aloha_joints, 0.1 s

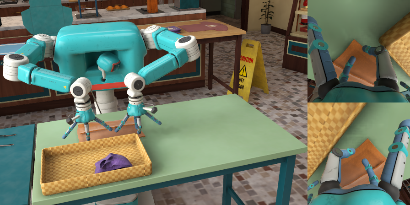R joints 88 35 -86 88 91 -76 -114, 481 -91 803, -1 1 -100, -100 -8 1, 27, tips 0 -20 123, 95 0 109, 0 20 123, -96 0 108. L joints 89 41 -90 95 -89 72 76, 466 121 798, 0 1 -100, 100 7 0, 28, tips 0 21 123, 97 0 108, 0 -21 123, -93 0 112. Torso joints 360. Base. Camera 1767 -10 1487, -91 14 -40, 17 98 -4
[1.554, 0.709, -1.574, 1.661, -1.553, 1.265, 1.327, 0.22, 0.000, 0.021, 0.123, 0.097, 0.000, 0.108, 0.000, -0.021, 0.123, -0.093, 0.000, 0.112, 1.532, 0.615, -1.500, 1.540, 1.585, -1.323, -1.995, 0.22, 0.000, -0.020, 0.123, 0.095, 0.000, 0.109, 0.000, 0.020, 0.123, -0.096, 0.000, 0.108, 0.360, 0.000, 0.000, 0.000]

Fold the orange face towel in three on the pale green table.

[1.541, 0.699, -1.581, 1.655, -1.567, 1.254, 1.332, 0.22, 0.000, 0.020, 0.123, 0.097, 0.000, 0.108, 0.000, -0.021, 0.123, -0.096, 0.000, 0.108, 1.518, 0.619, -1.506, 1.546, 1.572, -1.311, -1.994, 0.22, 0.000, -0.021, 0.123, 0.097, 0.000, 0.108, 0.000, 0.020, 0.123, -0.096, 0.000, 0.108, 0.360, 0.000, 0.000, 0.000]
